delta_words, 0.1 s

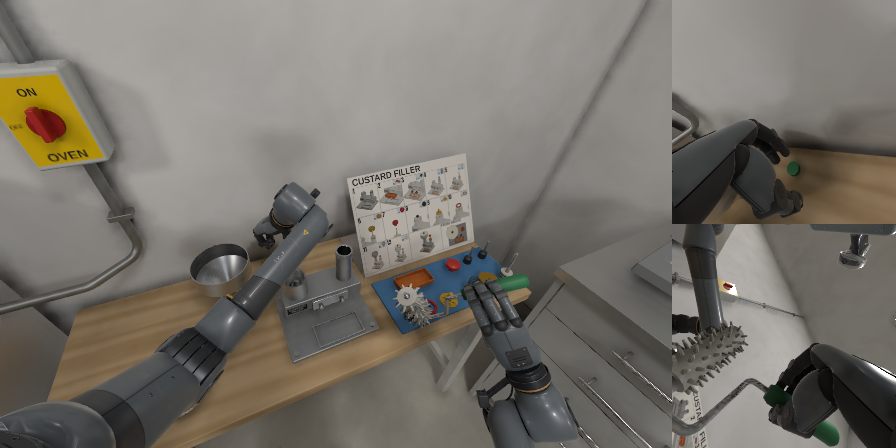R 264 442 327, -14 -15 98, -48 -85 -20, 19, tips 17 25 124, 25 60 125, 6 60 124, -14 60 121. L -159 550 569, 10 99 5, 89 -6 -45, 50, tips 17 -14 124, 27 -80 125, 6 -80 125, -13 -40 67. Base. Camera 670, 0 64 77, 100 0 0

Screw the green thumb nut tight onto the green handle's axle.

R up 1 tipaway 0 close 14t505534487i499483494m500490495r500495498 L left 23 down 14 away 9 tipnear 4 ccw 7 tipleft 1t500500500i500500500m500501500r500500500 B500500500
